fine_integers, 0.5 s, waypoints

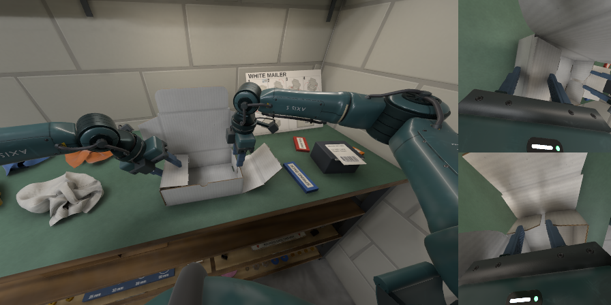R 501 -127 919, 15 5 -99, -99 1 -15, 44. L 495 96 916, 34 -41 -85, -1 -90 44, 56. Base. Camera 113 -17 1245, 78 -16 -61, -20 -98 0
50098,-12650,91890,-21175,21248,-1067,4404,49466,9643,91623,26529,928,4624,5619,0,0,0

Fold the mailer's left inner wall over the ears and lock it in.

49975,-12721,91263,-21265,21310,-1001,4439,50148,9552,90488,30080,99,5357,4530,2,6,1
